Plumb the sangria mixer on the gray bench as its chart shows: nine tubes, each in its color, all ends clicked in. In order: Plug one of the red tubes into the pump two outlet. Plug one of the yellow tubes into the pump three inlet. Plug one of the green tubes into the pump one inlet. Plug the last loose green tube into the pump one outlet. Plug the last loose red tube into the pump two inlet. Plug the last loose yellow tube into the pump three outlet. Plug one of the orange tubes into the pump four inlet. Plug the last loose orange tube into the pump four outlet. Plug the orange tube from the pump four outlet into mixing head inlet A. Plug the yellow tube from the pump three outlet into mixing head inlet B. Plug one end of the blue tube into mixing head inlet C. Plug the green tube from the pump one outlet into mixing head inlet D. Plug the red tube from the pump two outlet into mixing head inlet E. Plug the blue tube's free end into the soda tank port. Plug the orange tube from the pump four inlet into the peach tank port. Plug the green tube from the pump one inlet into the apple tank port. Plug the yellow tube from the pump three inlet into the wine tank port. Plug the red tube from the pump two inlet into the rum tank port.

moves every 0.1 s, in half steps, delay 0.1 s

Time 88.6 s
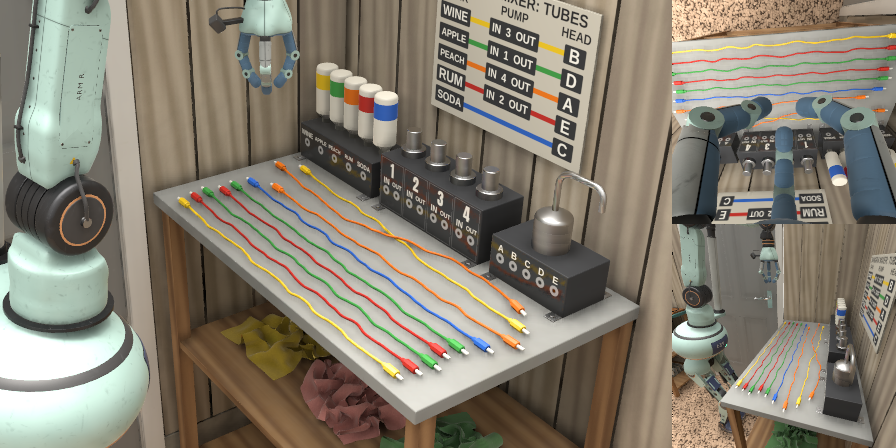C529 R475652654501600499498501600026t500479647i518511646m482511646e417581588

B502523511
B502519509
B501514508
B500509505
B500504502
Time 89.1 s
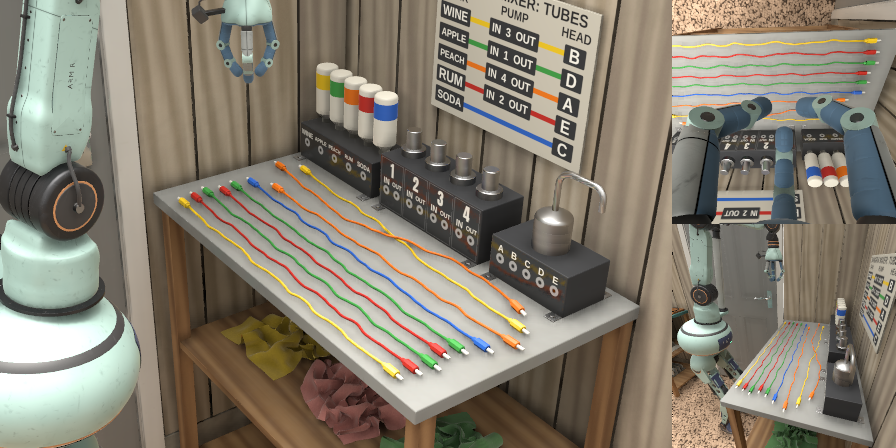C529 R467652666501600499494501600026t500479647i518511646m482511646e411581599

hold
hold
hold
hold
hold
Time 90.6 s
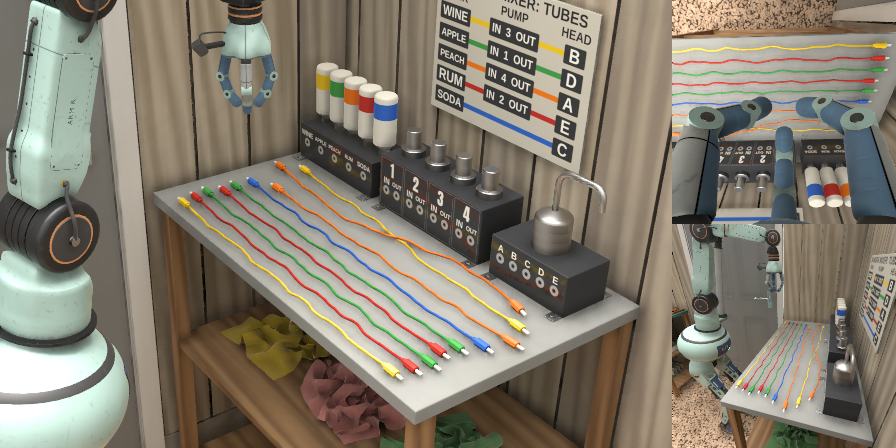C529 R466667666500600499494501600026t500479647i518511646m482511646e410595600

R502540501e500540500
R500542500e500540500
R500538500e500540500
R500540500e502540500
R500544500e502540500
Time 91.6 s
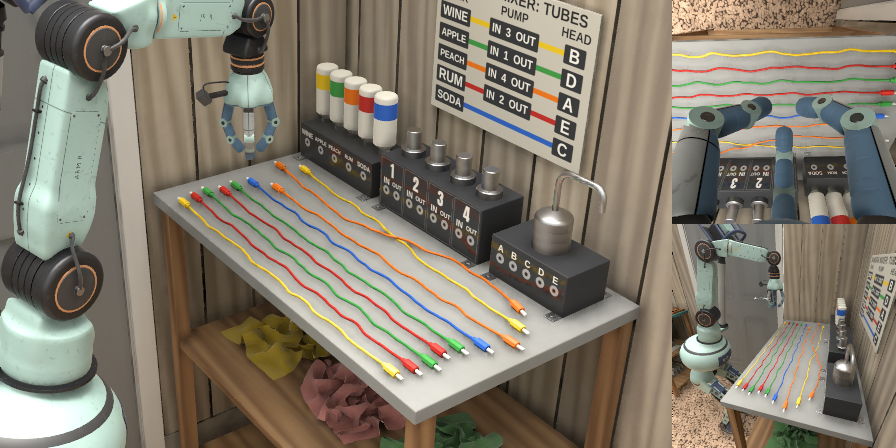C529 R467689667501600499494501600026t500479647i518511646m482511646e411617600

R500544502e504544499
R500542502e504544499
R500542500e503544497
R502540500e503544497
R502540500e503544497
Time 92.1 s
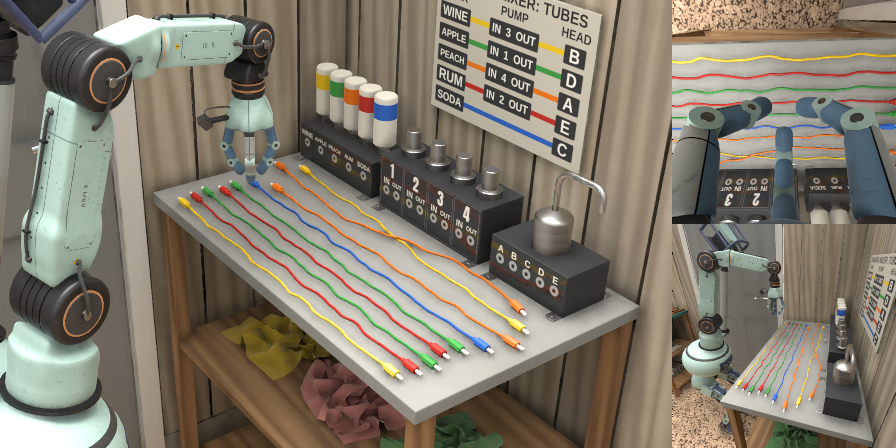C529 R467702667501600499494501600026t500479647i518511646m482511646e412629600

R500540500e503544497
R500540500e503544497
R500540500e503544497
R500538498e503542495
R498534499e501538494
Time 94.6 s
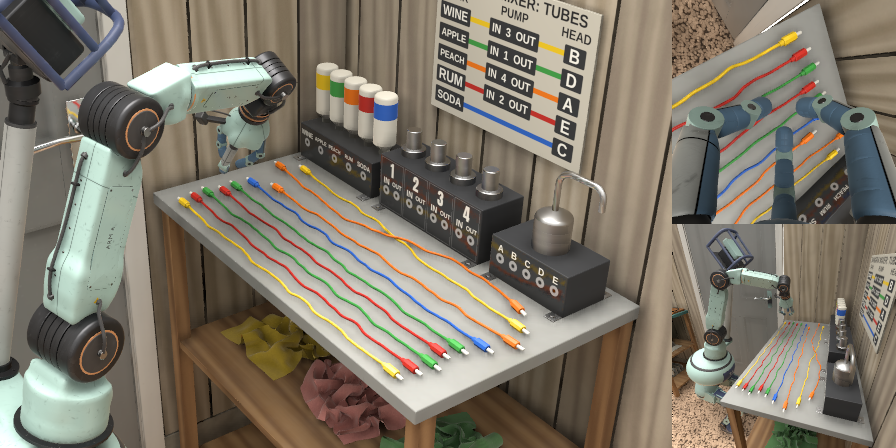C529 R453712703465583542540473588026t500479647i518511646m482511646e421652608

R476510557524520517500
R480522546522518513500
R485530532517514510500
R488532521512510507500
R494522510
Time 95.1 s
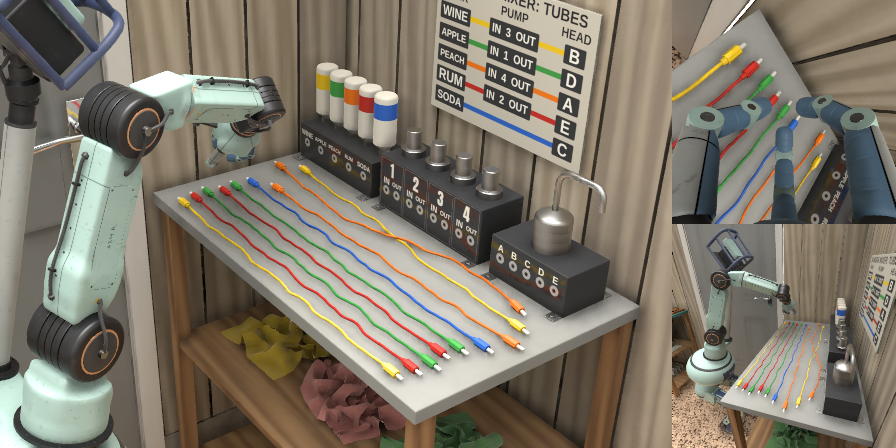C529 R447716716463569562556464574026t500479647i518511646m482511646e421652609

R499508502
hold
hold
R505520511
R509540522
R513558530
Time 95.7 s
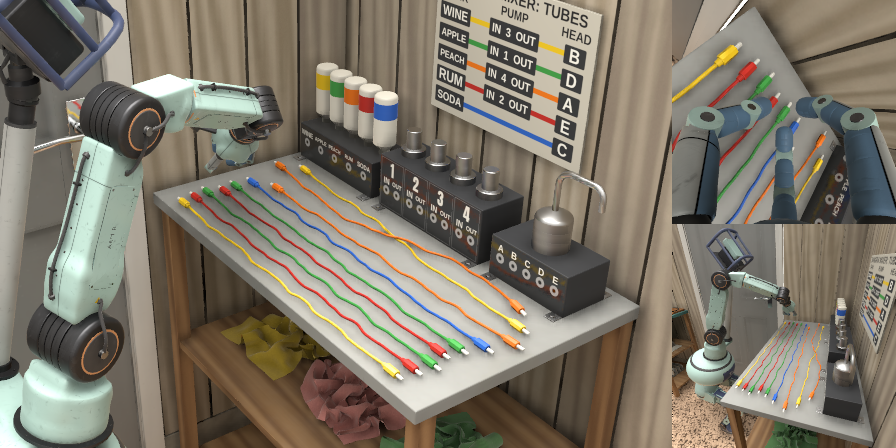C529 R447720718463568563557463573026t500479647i518511646m482511646e422652610

R515566531
R512560526
R510544516
R504522507
hold
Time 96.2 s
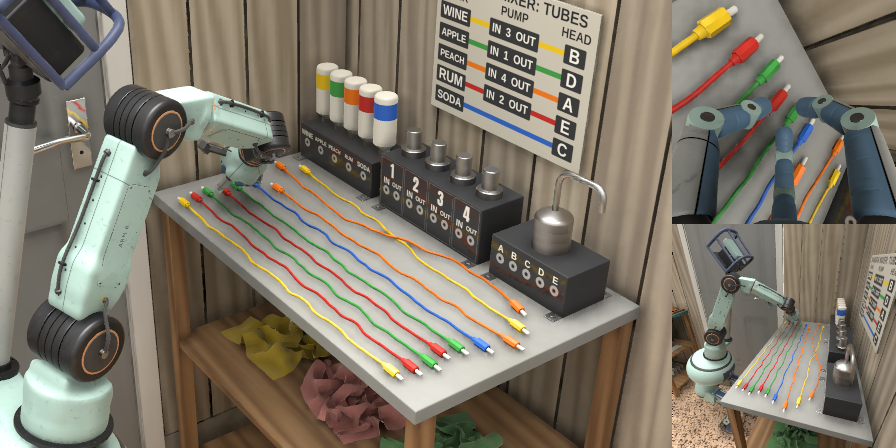C529 R451735725463568563557464573026t500479647i518511646m482511646e428657619

R500500500
hold
R500502502
R494504512
R488508521500498500500
R487512524500496500500
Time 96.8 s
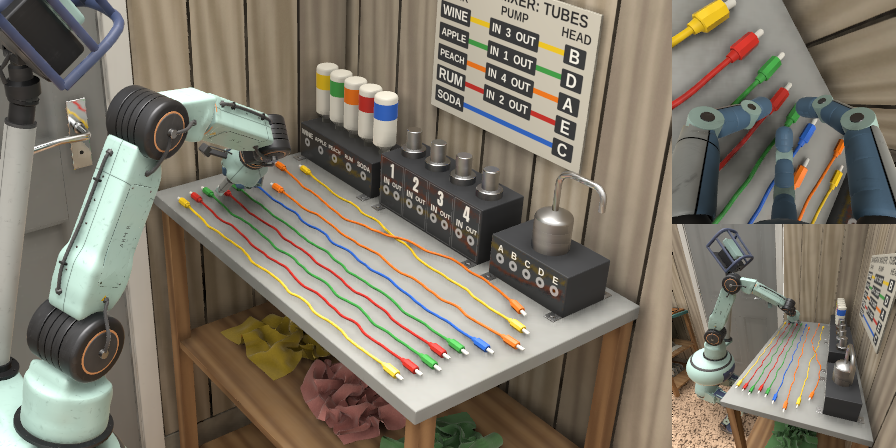C529 R451736726463568563557463573026t500479647i518511646m482511646e429658620

R490516521
R494520512
R497520505
R499518502
R500516500
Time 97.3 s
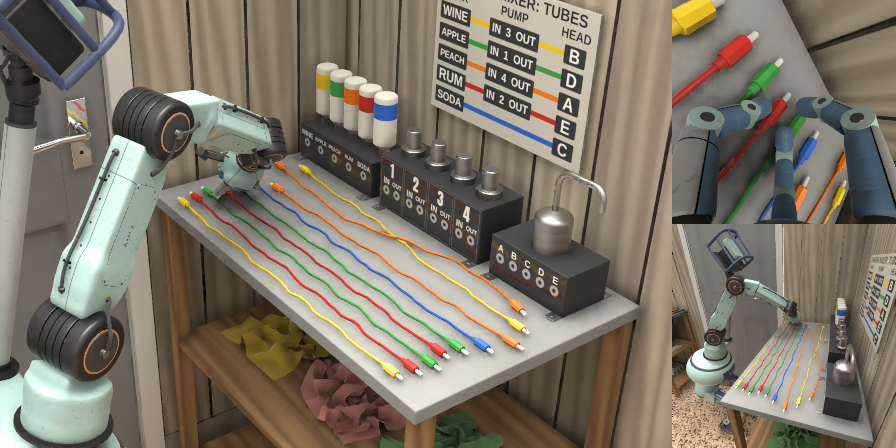C529 R448740730462568562556463574026t500479647i518511646m482511646e430660624

R500510500
hold
R500506500
Rt500498501m498499500
Rt500503501i496497500m503496500
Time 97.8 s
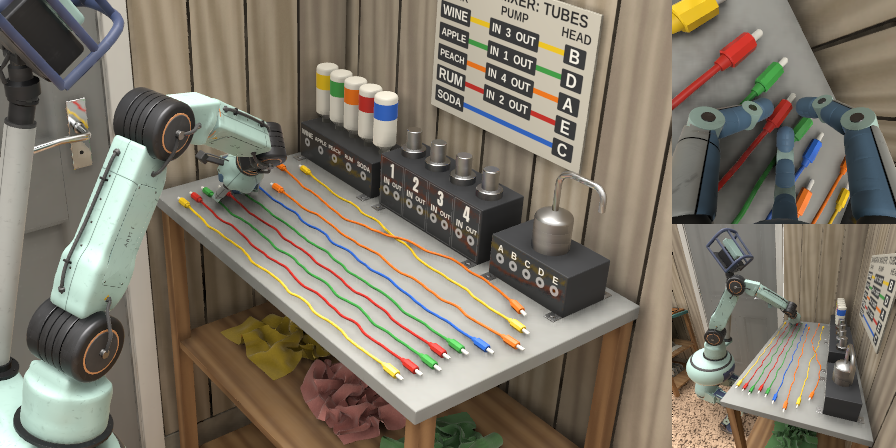C529 R448742730462568563556463574025t500480646i518511646m483512646e431660625

R500508502i492495500m507494500
R500510502t500504500i496498500m505495500
Rt500504500i496497500
R500510502t500501500i498499499
R500510502t500503499i494496497m505495497
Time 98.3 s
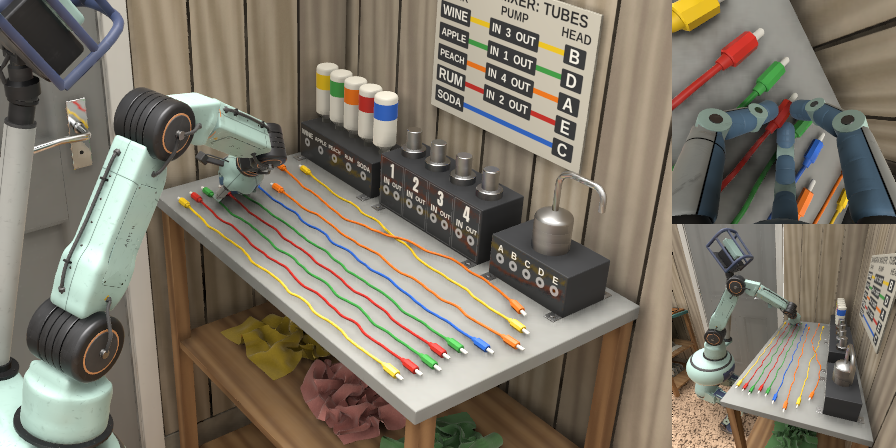C529 R448742730462568563556463574013t500486646i513507647m488509647e431660625

R500510502t500506497i490494494m510492494
R500510502t500507497i490494495m511491494
R500510502
hold
R500506502
R500498502
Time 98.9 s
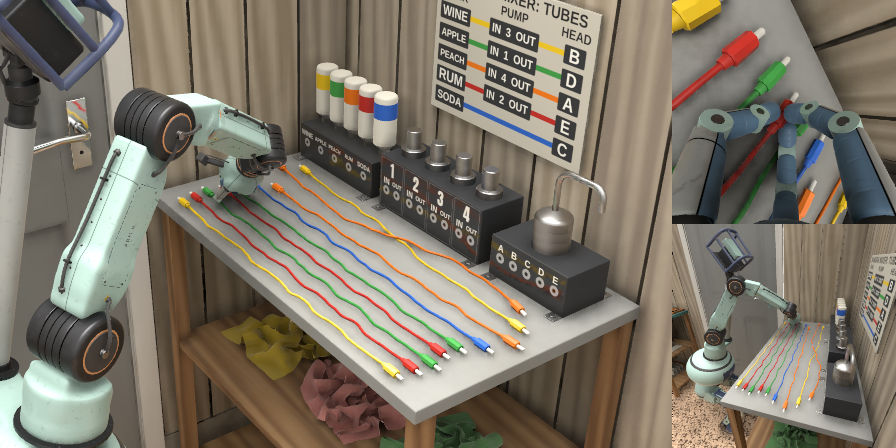C529 R448743730462568563556463574008t500487645i508504644m490510646e431660625

R500486502
R500474500
R500466500t500505498i498500499m506493496
R500468500
R500476500t500505498
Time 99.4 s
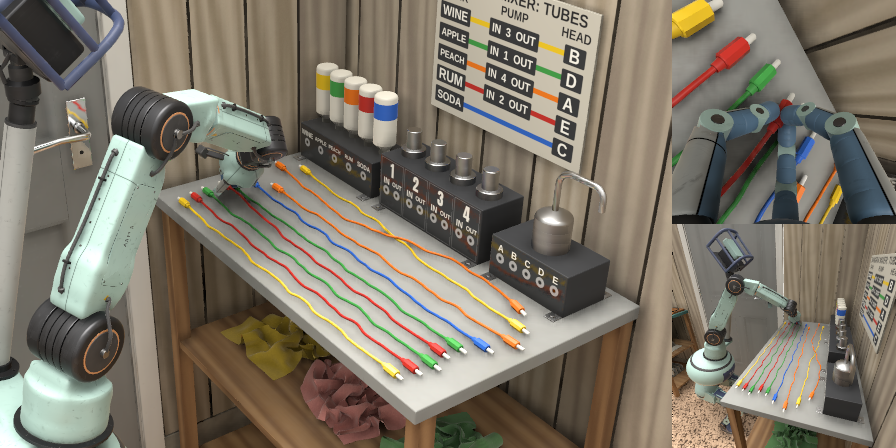C529 R448739730462568562556463574006t500487646i505502643m490509646e430659624

R500488500
hold
hold
R500500500
hold
R500496498
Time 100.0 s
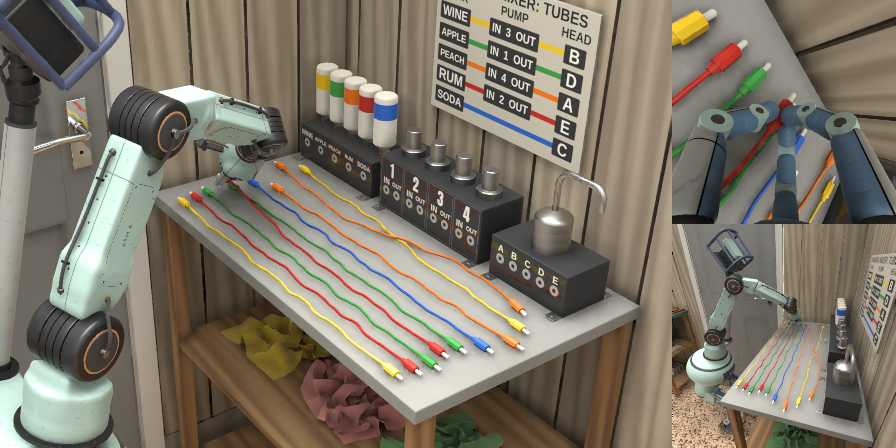C529 R448734730462568562556463574006t500486646i505503643m490509646e429659623

R503484493502506500500
R509468486503514497500
R513452478503524495500
R519442475501530496500
R526440471501532496500
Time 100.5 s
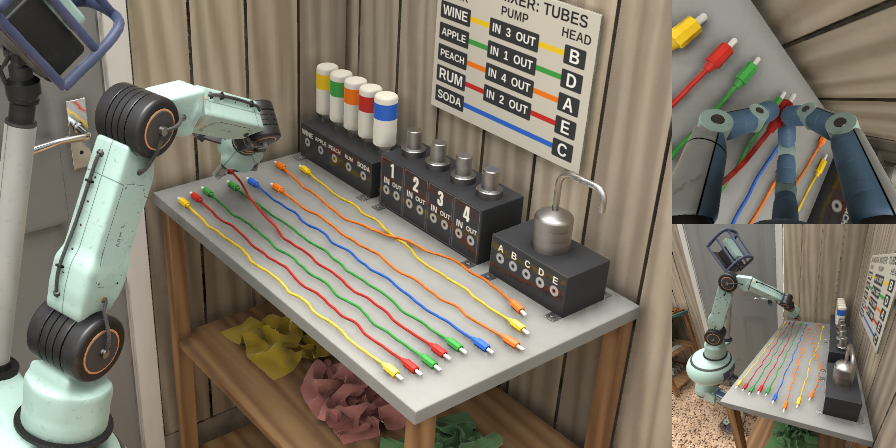C529 R450728728470568567563461567006t500486646i505503643m490509646e425655616

R532442468499534496500
R537444465497536497500i499499500
R541450464497536497500
R547458462495536497500
R551464462495536497500
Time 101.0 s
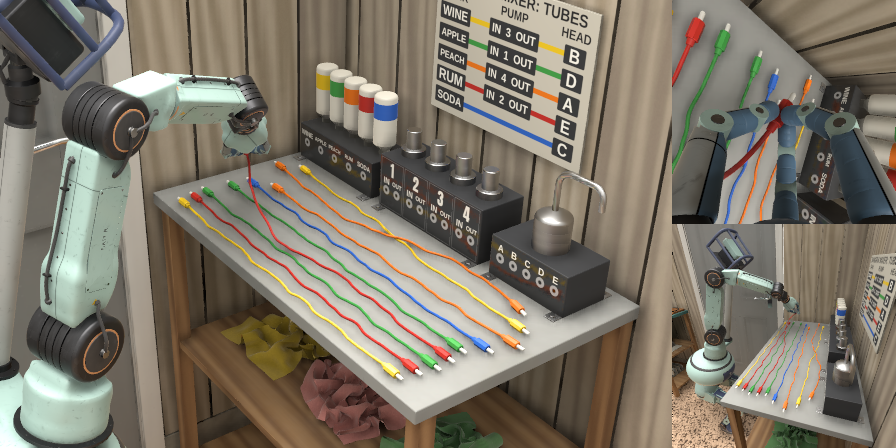C529 R461711718498569572581459542006t500486646i505503643m490509646e417649602

R556472460495536497500
R560480457496536499500t500507497i498498498m508493495
R566488456495538497500i497498498m509492495
R569498453495538497500t500508496i496497497m509492494
R573506450497536495500i497498498
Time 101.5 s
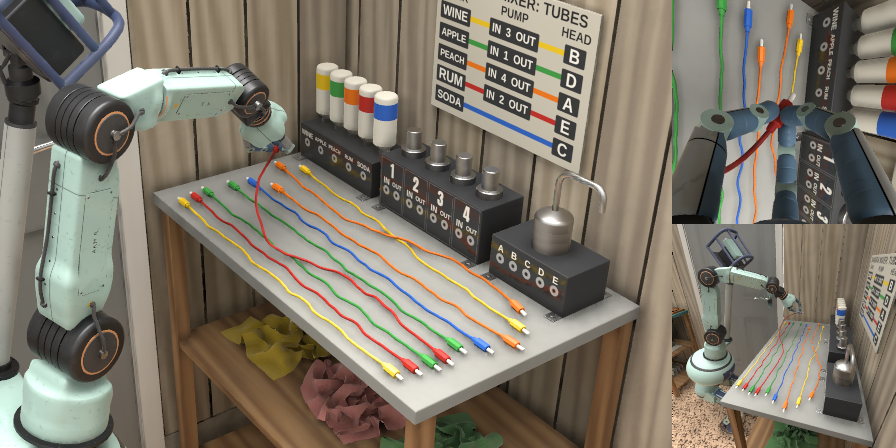C529 R478705706523571566590458513003t500487646i504502643m492508645e412648596

R575514450498536492500i496499498m508492495
R577522449499536488500t500507497
R577530449499536486500
R575534452499534486500
R570536457499530486500
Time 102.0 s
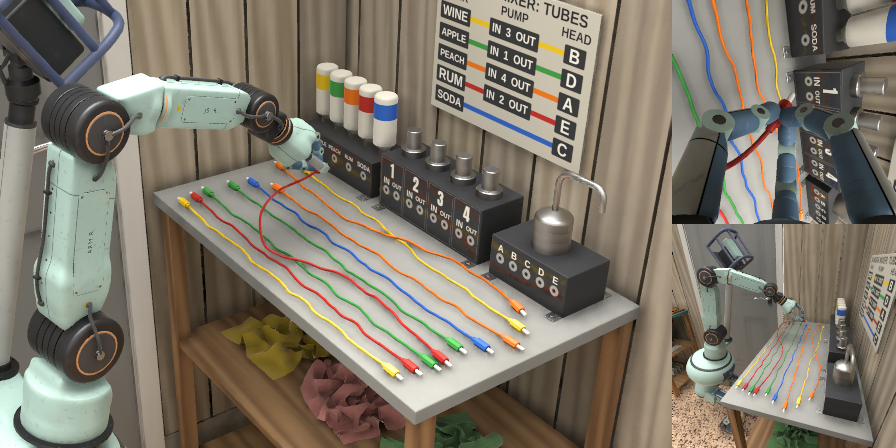C529 R499710692549568554586451484003t500488646i504502642m492508646e410648596

R561536463499526486500
R553532471497520486500
R546530479497518488500
R543530482498516490500
R540528485498516490500
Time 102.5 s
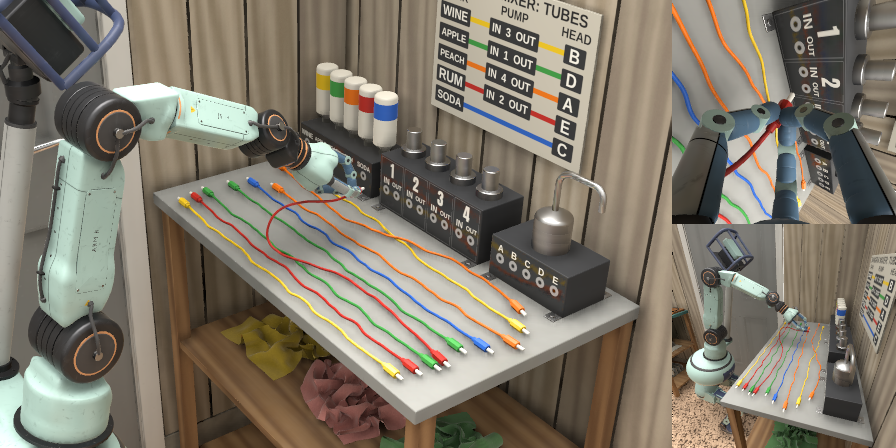C529 R515718684566562542575441469002t500488646i503502642m492508646e414649600

R540526489498516490500t500505497i498500499m507492495
R546530494498516490500t500506497i497499499m508492495
R551534497498516490500t500507497m508491494
R552538504498516490500
R550540511498516490500i497499498
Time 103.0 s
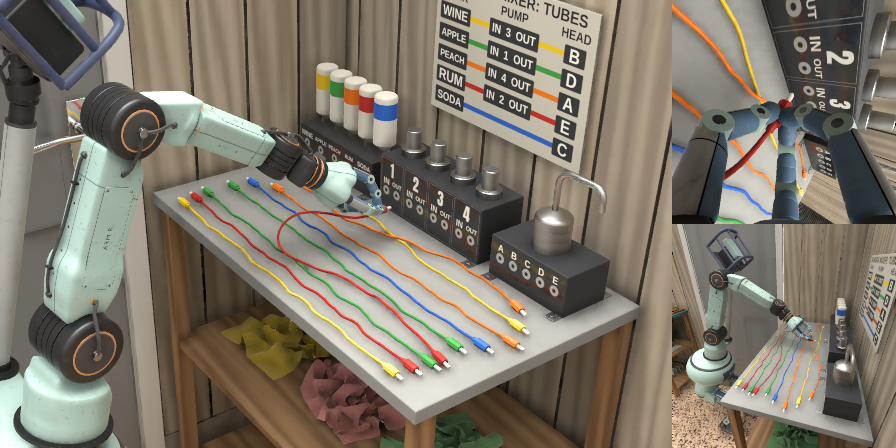C529 R527727681576557530565435460002t500488646i503501642m492508646e422652607

R540532513497514495500
R525520513497510497500
R512510507t500506497i499500499m507492495
Rt500504498i500501500m505493496
hold
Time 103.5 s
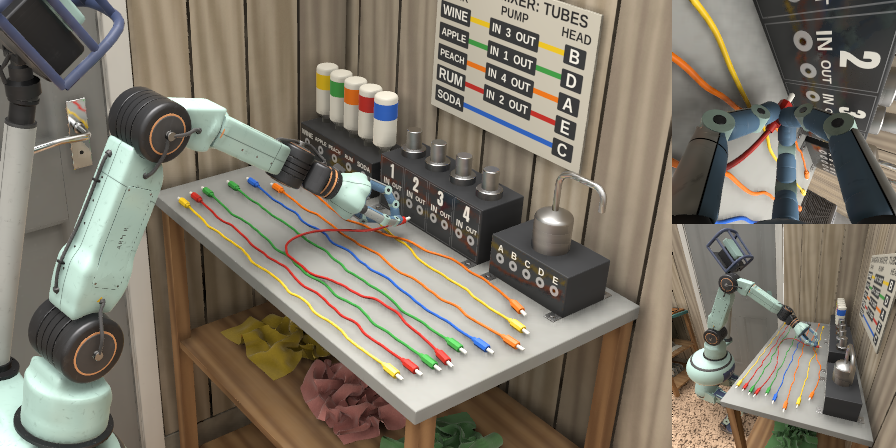C529 R535734684581555522559432456002t500488646i503501642m492508646e430657616

Rt500503498i502501501m503494497
R500500500t500502499i502502502m502495498
hold
Rt500503499
Rm503496498
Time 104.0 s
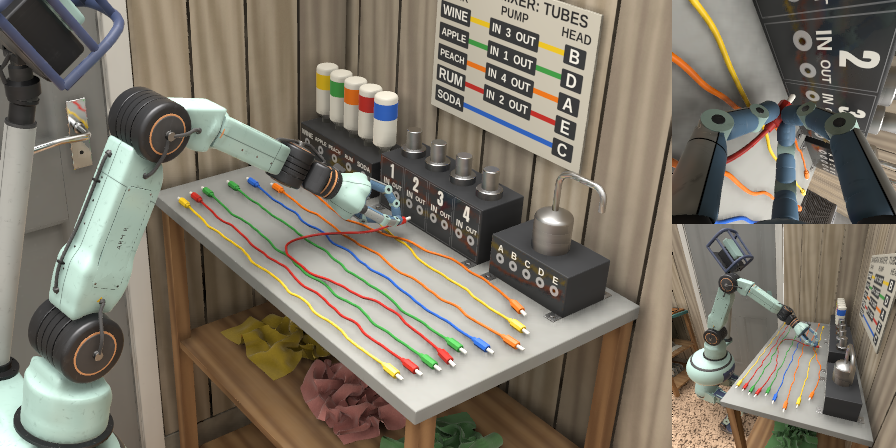C529 R535733684581555522558432456005t500486646i506503644m491508646e430657616

hold
hold
R498500499503504503500
R493500496506510507500
R488500494511518510500
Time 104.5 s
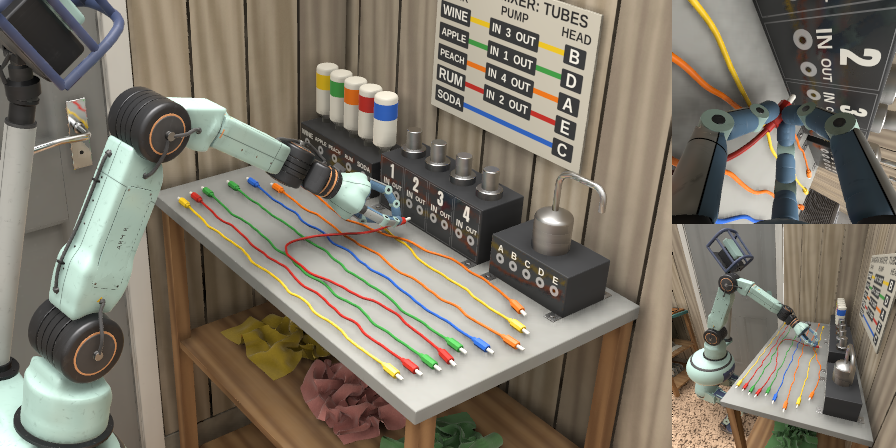C529 R535734683580556521559433454005t500486646i506503644m491508646e430657616

R485502495513522511500
R485504495515526513500
R485506495518528514500
R487510495518528516500
R488512494520528514500
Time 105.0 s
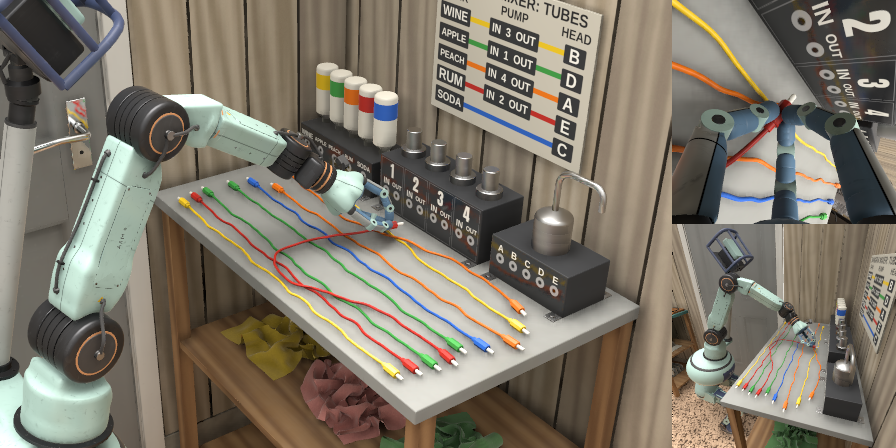C529 R531735682577563511552448432005t500486646i506503644m491508646e430657616

R491514496519526510500
R491518498514522509500
R494522499510514506500
R498522500507508504500
R500516500
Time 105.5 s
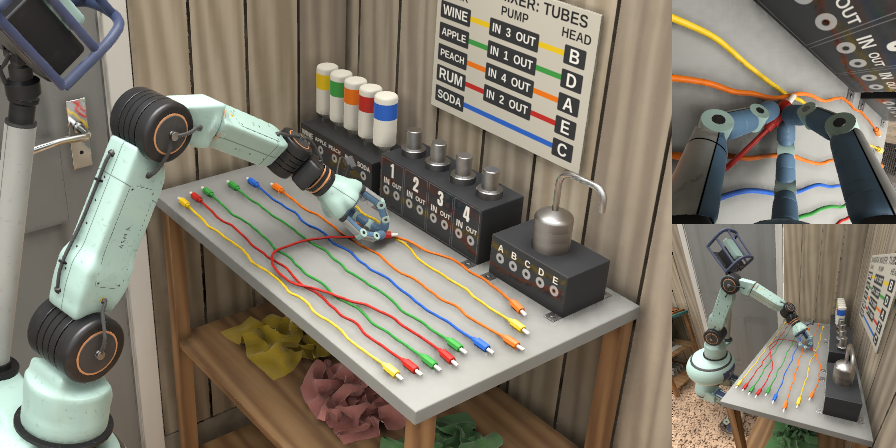C529 R528740681573568506542462417005t500486646i506503644m491508646e431658618

hold
hold
Rm503497499
Rt500501499m501499499
Rt500499500m499500500
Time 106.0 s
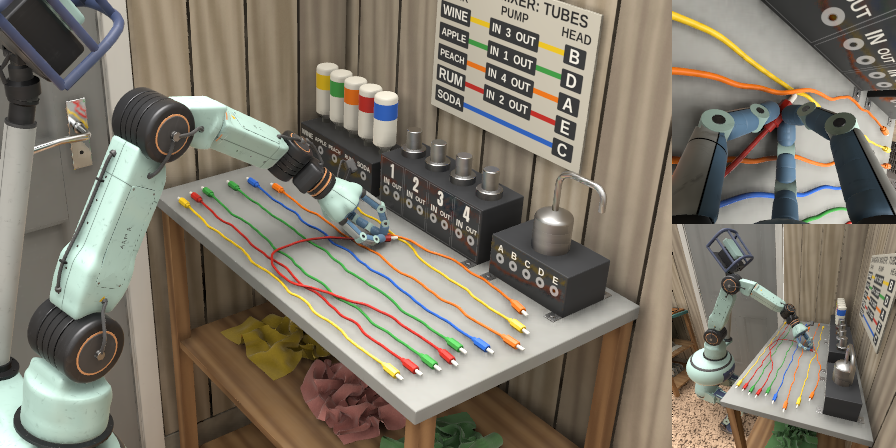C529 R528741681573568506541464416005t500487646i506503644m491508646e431658619

Rt500497500i502501500m497501500
Rt500495500i504503500m496502500
Rt500492500i510506501m492503500
Ri510506502m493502501
Rt500497500i508504502
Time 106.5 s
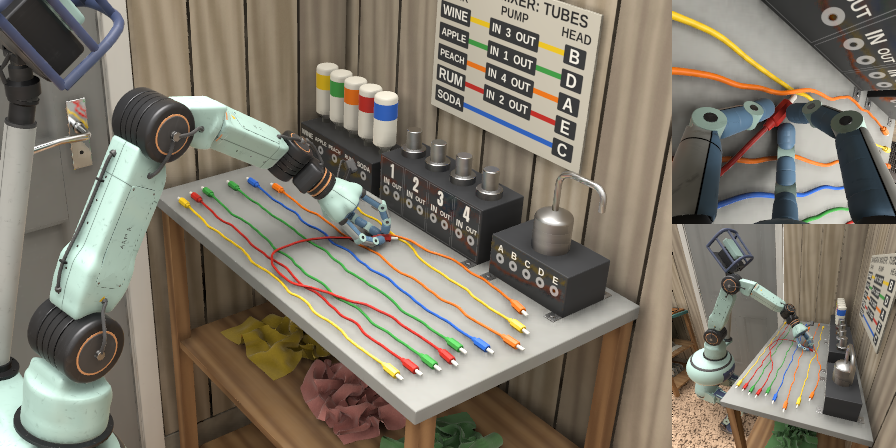C529 R528741681573568506541464416018t500480646i511507645m486511646e431658619

Ri505502502m497500501
Rt500500501i503501501
R500496500
R500490500t500500501i501501500
R500482500
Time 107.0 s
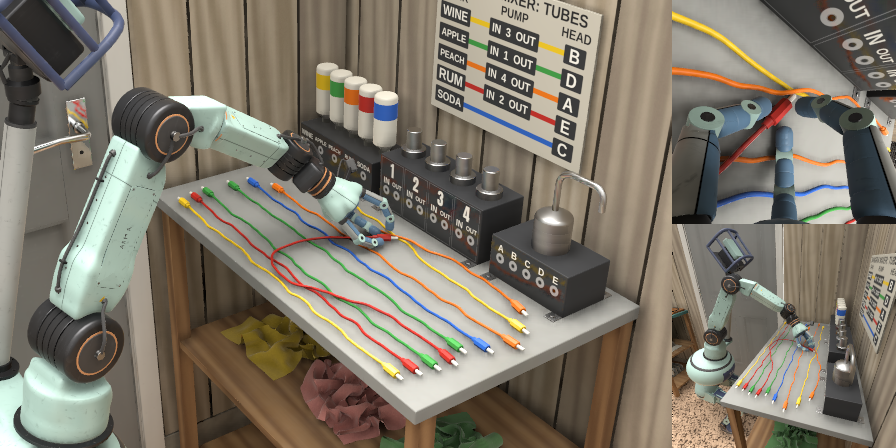C529 R528741681573568506541464416026t500478647i518510647m482511647e431658619

R496482499500498500500
R491488498500494500500
R485492495500490500500
R478490493500486500500
R478488495500486500500
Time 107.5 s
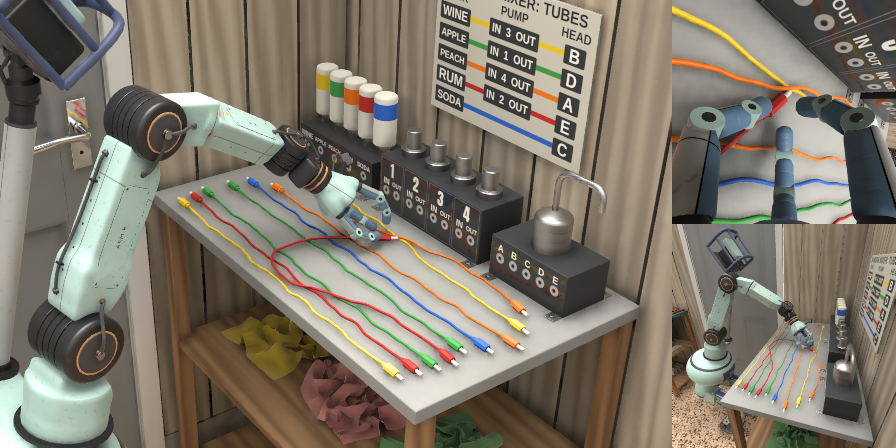C529 R526737680572568510546463419026t500479647i518511647m482511647e429656616

R485490495500488500500
R491496498
hold
hold
R505500503500504500500
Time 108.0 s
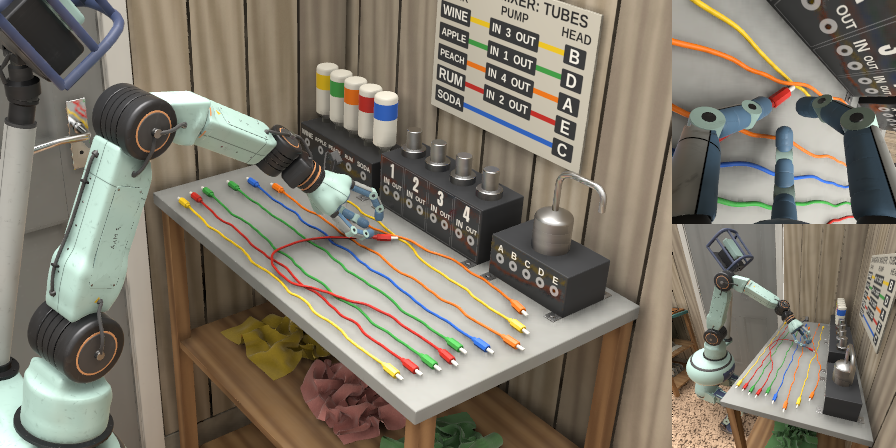C529 R523735679572568515551463422026t500479647i518511647m482511647e425654612

R509502504500508500500
R516504509500512500500
R521506510500514500500
R521510510500512500500
R518512506500508500500
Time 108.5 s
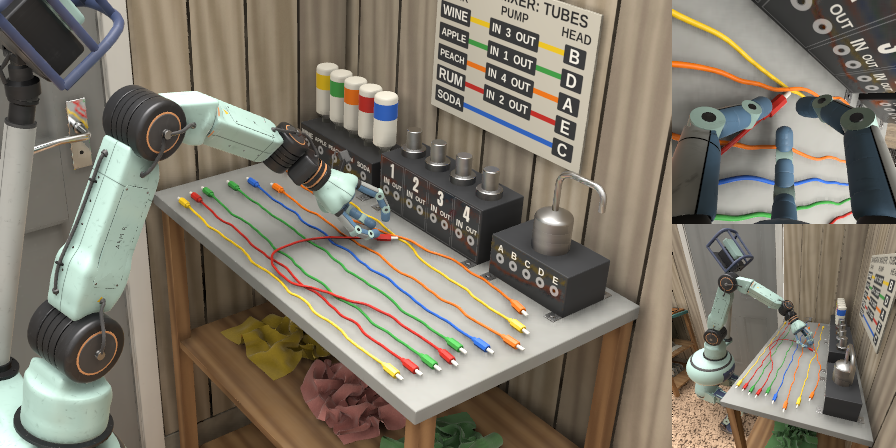C529 R527736681573568508544463418026t500479647i518511647m482511647e428656616

R511516502
R504518501
R500518500
R500516500
hold
